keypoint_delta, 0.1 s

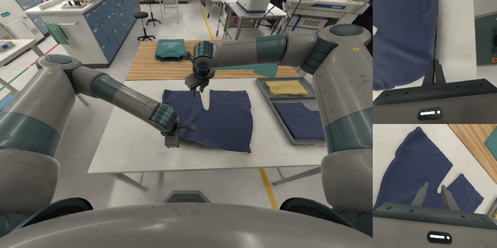R 59 452 529, 0 93 37, 82 -22 53, 43. L -34 557 294, 14 97 21, 0 21 -98, 4. Base. Head 0 54. Camera 1422, 0 82 58, 100 0 0

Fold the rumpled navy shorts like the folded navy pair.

R500509499500500500500500500 L500500500500502496500500505 B500500500
